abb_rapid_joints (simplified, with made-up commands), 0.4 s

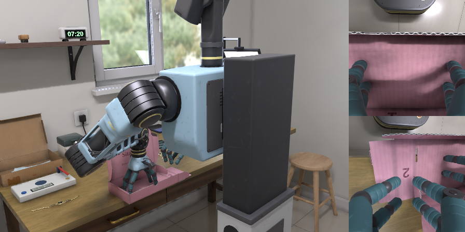R joints 40 53 -58 108 -107 75 135, 424 -166 64, 0 31 -95, -1 95 31, 16, tips 19 -16 131, 19 16 131, -19 16 131, -19 -16 131. L joints 48 19 -76 92 -130 90 160, 404 21 13, 0 0 -100, -1 100 0, 112, tips 19 66 131, 19 -66 131, -19 -66 131, -19 66 131. Torso joints 690. Base. Camera -535 673 584, 72 -65 -25, -67 -74 -3
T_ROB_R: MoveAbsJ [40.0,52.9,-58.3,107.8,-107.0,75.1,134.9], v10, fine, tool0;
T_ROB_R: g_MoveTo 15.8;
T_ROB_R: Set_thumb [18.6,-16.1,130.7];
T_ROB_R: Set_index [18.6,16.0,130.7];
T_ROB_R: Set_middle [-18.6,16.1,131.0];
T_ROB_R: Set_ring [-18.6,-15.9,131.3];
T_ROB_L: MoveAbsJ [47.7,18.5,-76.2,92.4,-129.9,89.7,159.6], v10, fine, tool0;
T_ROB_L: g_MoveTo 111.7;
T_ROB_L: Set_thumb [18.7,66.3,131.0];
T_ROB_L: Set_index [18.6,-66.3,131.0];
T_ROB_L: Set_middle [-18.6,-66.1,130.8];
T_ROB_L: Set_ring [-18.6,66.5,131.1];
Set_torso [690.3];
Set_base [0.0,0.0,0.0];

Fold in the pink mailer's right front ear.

T_ROB_R: MoveAbsJ [37.1,59.4,-57.1,114.3,-105.6,73.3,135.6], v80, fine, tool0;
T_ROB_R: g_MoveTo 16.3;
T_ROB_R: Set_thumb [18.6,-16.1,130.6];
T_ROB_R: Set_index [18.6,16.1,130.6];
T_ROB_R: Set_middle [-18.6,16.5,130.5];
T_ROB_R: Set_ring [-18.6,-16.0,130.5];
T_ROB_L: MoveAbsJ [47.2,18.4,-76.6,91.4,-130.2,88.7,159.2], v10, fine, tool0;
T_ROB_L: g_MoveTo 101.7;
T_ROB_L: Set_thumb [17.7,62.3,132.0];
T_ROB_L: Set_index [18.6,-62.3,132.7];
T_ROB_L: Set_middle [-18.6,-62.4,132.1];
T_ROB_L: Set_ring [-18.6,62.3,132.8];
Set_base [0.0,0.1,0.0];
